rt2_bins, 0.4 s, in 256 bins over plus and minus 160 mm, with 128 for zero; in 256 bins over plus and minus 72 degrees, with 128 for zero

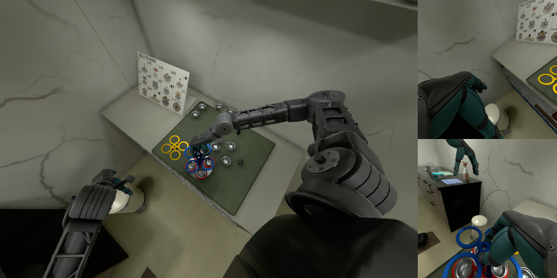R 397 -196 1014, -23 38 -90, 86 51 0, 14, tips 16 24 125, 15 60 126, 7 45 63, -10 43 56. L 527 102 1107, 0 0 -100, -100 0 0, 96, tips 15 12 123, 21 -106 124, 4 -106 125, -13 -107 122. Base. Camera 201 -48 1673, 29 -35 -89, -76 -65 0

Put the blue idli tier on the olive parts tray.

0 128 128 129 128 128 128 255 128 132 127 129 124 126 128 128 128 128 128 128 128 128 128 128 128 128 0 128 128 128 128 128 128 128 128 128 128 128 128 128 128 128
